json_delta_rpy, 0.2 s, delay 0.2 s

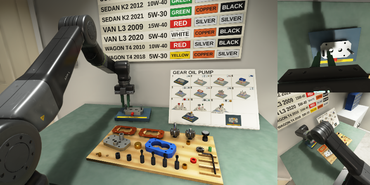R 758 2 74, 0 0 -100, 9 -100 0, 20. Base. Camera -94 -308 410, 93 25 -28, 24 -97 -5

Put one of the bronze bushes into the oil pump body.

{"arm": {"position": {"x": -1.8, "y": -2.6, "z": 29.8}, "rotation": {"roll": 0.1, "pitch": 0.2, "yaw": 0.0}, "grip": 0.25}}
